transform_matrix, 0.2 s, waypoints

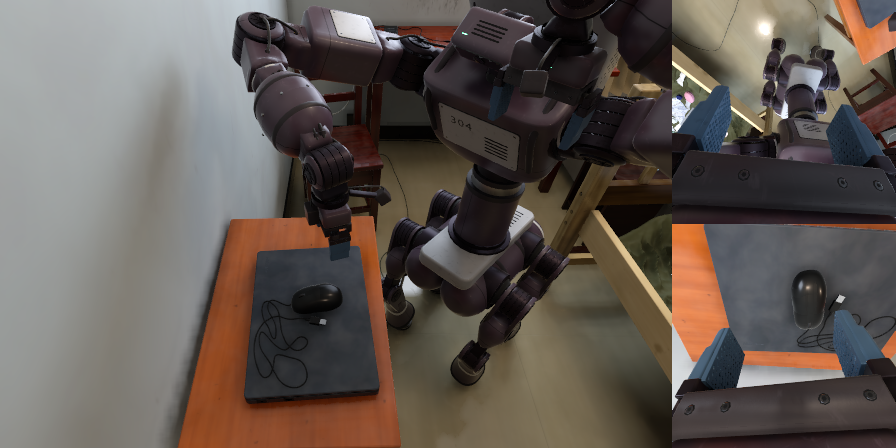R 617 -64 185, -1 1 -100, 45 89 0, 88. L 465 186 487, 0 0 -100, 0 -100 0, 94. Camera 1007 363 787, -49 -52 -70, -72 69 -1
right matrix: -0.893 0.451 -0.013 0.617 0.451 0.893 0.009 -0.064 0.015 0.003 -1.000 0.185; gripper: 0.088
left matrix: 1.000 0.001 0.000 0.465 0.001 -1.000 0.000 0.186 0.000 0.000 -1.000 0.487; gripper: 0.094

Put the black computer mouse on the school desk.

right matrix: -0.859 0.512 -0.012 0.642 0.512 0.859 0.010 -0.046 0.015 0.003 -1.000 0.136
left matrix: 1.000 0.001 0.000 0.465 0.001 -1.000 -0.001 0.186 0.000 0.001 -1.000 0.487
